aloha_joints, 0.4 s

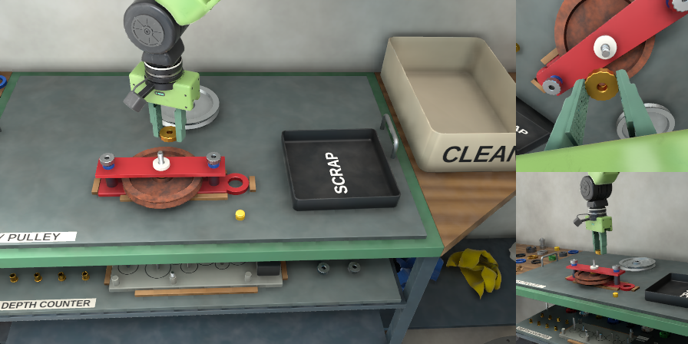R joints -4 48 88 0 44 -89, 956 69 127, 0 0 -100, 100 6 0, 34. Torso joints 658. Camera 567 758 775, 21 -70 -68, -94 -33 4
[-0.076, 0.838, 1.529, 0.001, 0.773, -1.554, 0.33, 0.658]

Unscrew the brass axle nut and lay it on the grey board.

[-0.001, 0.830, 1.618, 0.001, 0.690, -0.995, 0.00, 0.658]
